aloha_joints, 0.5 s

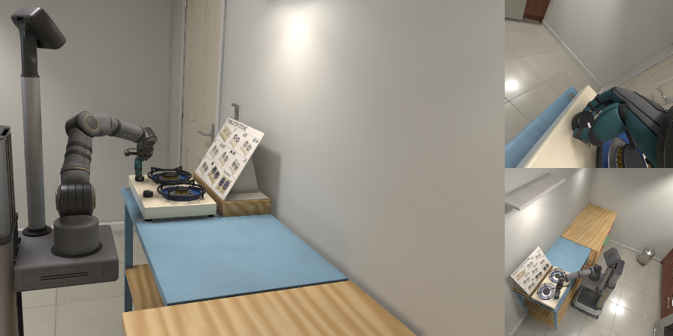R joints -89 39 -51 84 68 55 -73, 314 474 82, 0 0 -100, -1 100 0, 29, tips 13 18 104, 18 59 105, 3 60 105. Torso joints 487. Base. Camera 44 -1400 605, 37 90 -24, 93 -37 7
[-1.559, 0.675, -0.890, 1.469, 1.187, 0.965, -1.270, 0.36, 0.013, 0.018, 0.104, 0.018, 0.059, 0.105, 0.003, 0.060, 0.105, 0.487, 0.000, 0.000, 0.000]

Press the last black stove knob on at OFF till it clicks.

[-1.326, 0.786, -0.738, 1.212, 1.182, 1.281, -1.592, 0.18, 0.017, 0.058, 0.085, 0.017, 0.033, 0.094, 0.004, 0.045, 0.099, 0.487, 0.000, 0.000, 0.000]
